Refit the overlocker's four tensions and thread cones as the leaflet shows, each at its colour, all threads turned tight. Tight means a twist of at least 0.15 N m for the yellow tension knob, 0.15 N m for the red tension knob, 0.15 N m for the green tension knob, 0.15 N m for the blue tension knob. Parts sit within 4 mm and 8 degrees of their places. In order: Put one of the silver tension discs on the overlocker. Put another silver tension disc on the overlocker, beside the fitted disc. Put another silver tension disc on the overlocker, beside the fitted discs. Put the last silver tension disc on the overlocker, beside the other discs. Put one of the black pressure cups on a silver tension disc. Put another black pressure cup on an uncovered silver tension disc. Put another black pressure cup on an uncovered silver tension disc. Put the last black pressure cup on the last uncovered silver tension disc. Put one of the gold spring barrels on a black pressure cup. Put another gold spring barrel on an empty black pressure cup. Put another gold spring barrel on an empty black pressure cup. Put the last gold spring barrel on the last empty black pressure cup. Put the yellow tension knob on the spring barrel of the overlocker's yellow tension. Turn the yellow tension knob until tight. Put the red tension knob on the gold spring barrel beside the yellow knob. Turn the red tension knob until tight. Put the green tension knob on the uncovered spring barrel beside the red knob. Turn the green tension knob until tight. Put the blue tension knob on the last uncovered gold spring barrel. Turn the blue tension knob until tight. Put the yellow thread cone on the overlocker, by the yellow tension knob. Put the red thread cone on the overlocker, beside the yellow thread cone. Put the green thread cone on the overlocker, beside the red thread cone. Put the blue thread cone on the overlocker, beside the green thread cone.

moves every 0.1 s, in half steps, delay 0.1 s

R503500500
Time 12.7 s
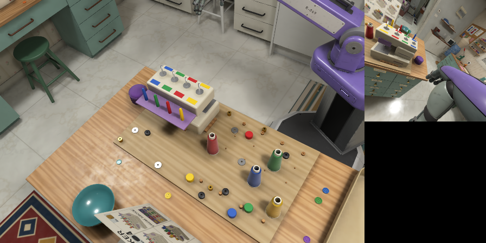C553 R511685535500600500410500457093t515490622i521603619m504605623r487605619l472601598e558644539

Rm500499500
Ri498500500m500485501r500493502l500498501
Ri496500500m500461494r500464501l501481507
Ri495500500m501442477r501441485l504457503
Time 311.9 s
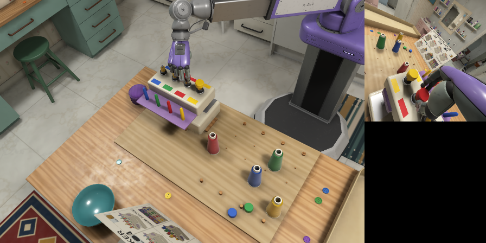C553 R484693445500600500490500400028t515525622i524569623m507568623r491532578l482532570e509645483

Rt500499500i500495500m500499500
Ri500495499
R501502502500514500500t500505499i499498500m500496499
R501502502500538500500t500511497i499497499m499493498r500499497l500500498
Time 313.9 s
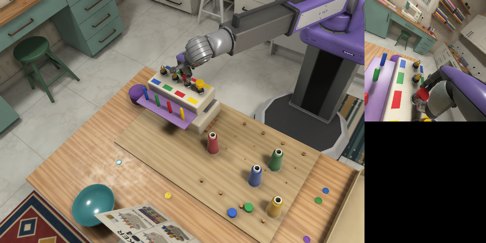C553 R483693445499600500474500597025t516527622i524566623m507568624r492528567l483531557e517645436

R501500502500496497500i500501500
R501502502500462497500t500499500m500501500
R501502502500430500500t500495500i499504500m500505500l500500501
R501500502498404501500t499494500i499508500m500507499r500502505l500501505
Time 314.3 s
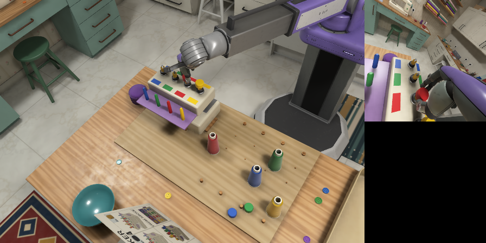C553 R484693445501600500466500594028t516526622i525568623m507569624r492528568l483530558e521645438

R501500502498390501500m500505499r500502506l500500505
R501500502498384501500t499498500i500503500r500501505l499501509
R501500502498382501500r499502506l499501507
R501500502498382501500l499502507
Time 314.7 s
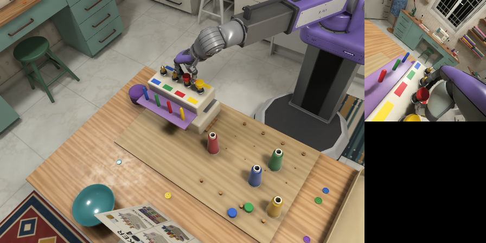C553 R484693445501600500411501546039t515520622i524575623m507575623r492530574l482530565e534646454

R502498503500384503500t500501500m500499500r500501503
R502498503497384502500
R501498504497384502500
R498500504496382501500
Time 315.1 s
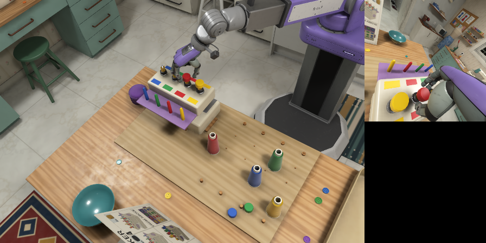C553 R484693445501600501405501469038t515521622i524574623m507574623r492531578l482532570e532646472

R500500503496382501500
R500498503497382500500
R500498503497392500500t500504500i500496500m500496500
R498498504497412500500t500505500i500494500m500495500
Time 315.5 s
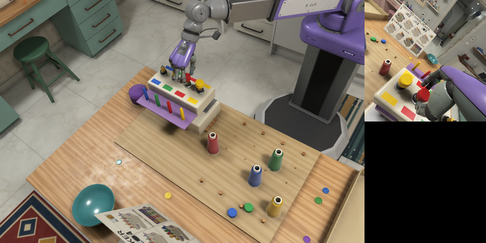C553 R484693445500600502457501410038t515521622i524574623m507574623r492531578l482532570e517646482

R500498503497440500500t500505500i500494500m500495500
R500498503497470500500t500505500i500494500m500495500
R501500502t500499500i500494500m500495500
Ri500494500m500497500
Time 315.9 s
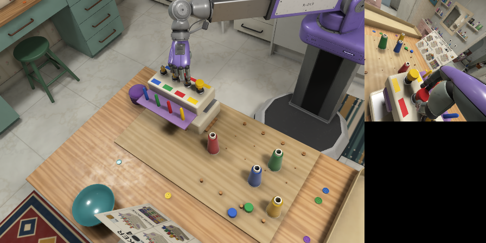C553 R484693445499600500491500400027t516525623i524567623m507568623r492531578l482532570e509646483

Rt500504499i499498500
R501502502500504500500t500511497i499497499m499497498r500500498l501500499
R502502503500526500500t501517495i499493498m499493497r500499496l501499496
R501500502500552500500t501514496l502499496
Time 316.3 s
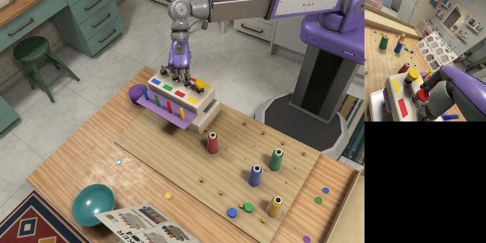C553 R484693445500600500488500401026t515526622i524566623m506567623r492531577l482532569e511646483

R501500502500582500500i499492498r500499496l502499496
R501500502500602500500t502515496i498491498m500492497r500499496l502500496
R501500502501614502500t502517495i498491498m500492497r500499496l501500496
R501500502501616502500t503518495i498490498m500491497r500499496l501499496
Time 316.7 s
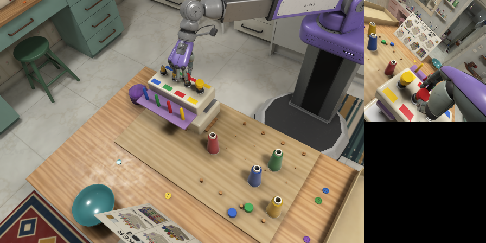C553 R484693445501600500435501424024t514527622i524565623m506567623r492530573l484531564e526646478

R501500502500616503500r500499496l500499496
R501500502500618503500r500499496
R501500502502618503500i498489497m500490496r500499496l500500498
R502500503504618502500i498488497r500499496l500501498
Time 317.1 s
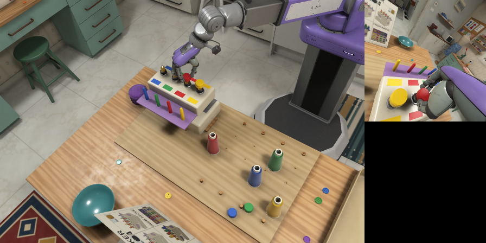C553 R484693445501600499400501493024t514528622i524566623m506567623r492528568l483530559e535646463

R502500503503616500500
R502500503503618500500
R502498503503618500500t506517494r500501498
R502498503503614500500
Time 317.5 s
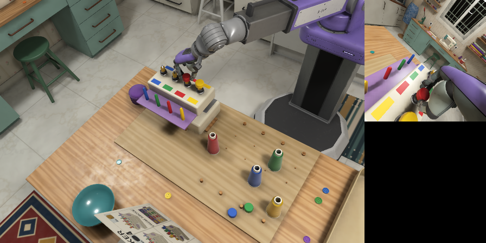C553 R483693445500600499426500567023t511528622i525565623m507567623r492528566l483531557e528645444

R504498505502598499500t509517494m499489496r500501498
R502498503502576499500
R504498502502544499500t510517494r500500498
R504498502502518499500
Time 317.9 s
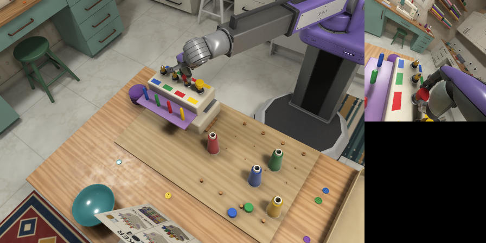C553 R483693445499600500477500597023t512528621i525564623m507567623r492529565l483531557e516645435

hold
R507498502499502498500t510517495m498488496
hold
hold
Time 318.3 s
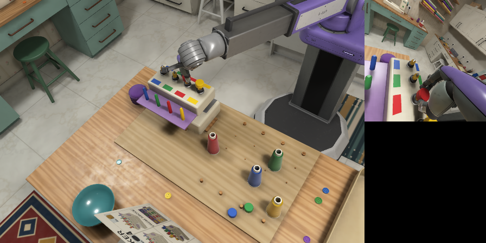C553 R483693445500600500481500598023t513528621i525564623m507567623r492528564l483531557e516645435

Rt505509498i499495499m500494498r500500499
Rt499500500i499500500m501500500r500500501
Rt499500500i500501500m501501500r499500500
Rt499500500m500501500r500500499
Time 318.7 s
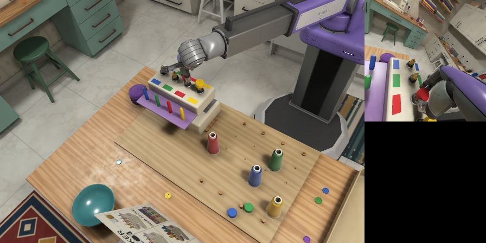C553 R484693445500600500482500598026t513526622i525566623m507568623r492528565l483531557e516645435

R503500500t500500499i499500500m500501500r500500499
Rt500499500i499500500m500501500
Rt500495499i499504499m500505499r500500501
Rt501494500i499508500m500505500r499501506l500500502
Rt502496500i498508499l500500509
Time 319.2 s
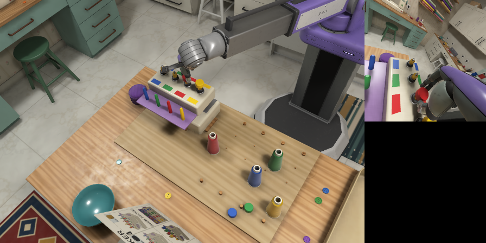C553 R484693445500600500482500598032t513524622i525569623m507572623r493528565l483531557e516645435

Ri499505500m499501500l500500506
Ri500501500r500502508l500500507
Ri500499500l500500503
Rr500501503
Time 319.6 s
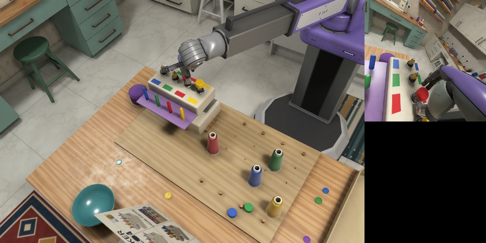C553 R484693445500600500482500598039t515521622i524575623m506574623r492530575l483531565e516645435

Ri500499500r499501502l499502505
hold
R501500502500496500500
R501500502500480500500
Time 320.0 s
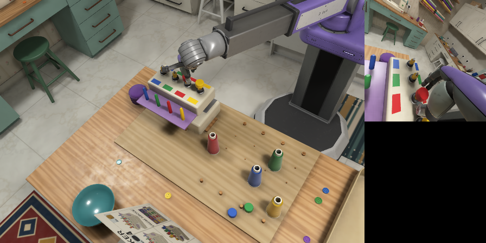C553 R484693445500600500481500598038t515521622i524574623m506574623r491532578l482532569e516645435

R501500502500458500500
R502500503500434500500
R502500503498418501500
R501502502498410501500
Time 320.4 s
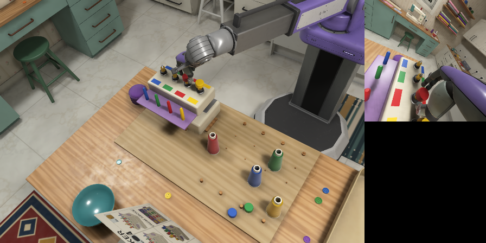C553 R484693445501600500444500583038t515521622i524574623m506574623r491532578l482532570e525645441

R501502502498408501500
R501500502500420503500
R502498503500438503500t500501500i500499500m500499500
R501500502498464501500t500505500i500496500m500495500
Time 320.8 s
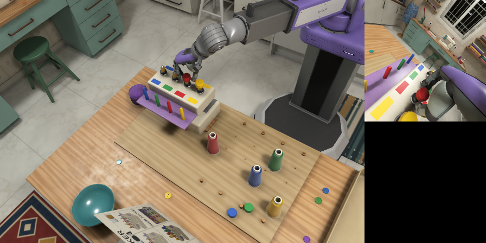C553 R484693445500600501409500542038t515521622i524574623m506574623r491532578l482532570e534646452

hold
Ri500496500m500495500
Rt500504500i500496500m500495500
Ri500496500m500495500
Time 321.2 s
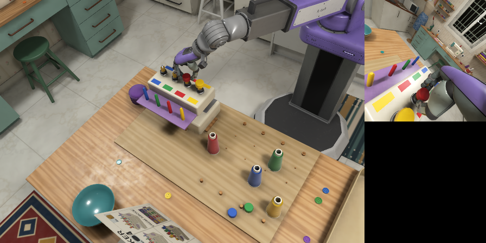C553 R484693445500600500407500536028t515526622i524569623m506569623r491532578l482532570e534646454

Rt500504500i500496500m500501500
Rt500499500i500496500m500501500
Rt500504499i500499500m500496499
Rt501511497i499495499m500491498r501499497l501499498
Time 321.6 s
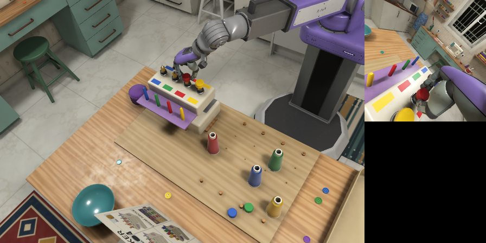C553 R484693445500600500407500536026t515526622i524567623m506569623r491532578l482532570e534646454

R502500503500504500500t501512497r501499496l502499496
R502500503500520500500t501514496i499494498m500492497
R502500503500542500500i499494499m500492497r500499496l502500496
R501500502500566500500t502515495i499493498m499490496r500499496l501499496
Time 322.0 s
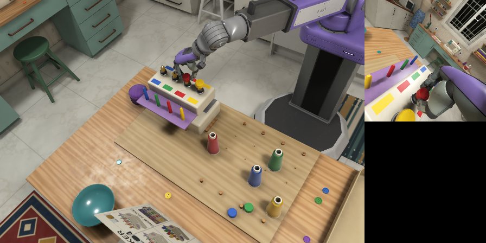C553 R484693445500600500412500548024t514528622i524566623m507568623r492531574l483531565e533646451

R502500503500584500500t504516494i499492498m499489496r500499496
R504500505502592499500t506518494i498492498m498486495r500499496l501499496
R504498505502592499500t509519493r500499496l501500496
R504498505502580499500t511518494i497492498r500499496
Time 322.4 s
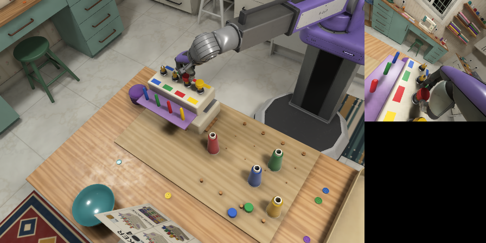C553 R483693445500600500454500589022t509530621i525565623m506567623r492529570l484530560e523645439

R504498505500562500500t513519493r500499496l500500498
R501498502502536499500i498490497m500490496r500499496l500500498
R500498500500516497500
Rt515519493i497490498r500500497
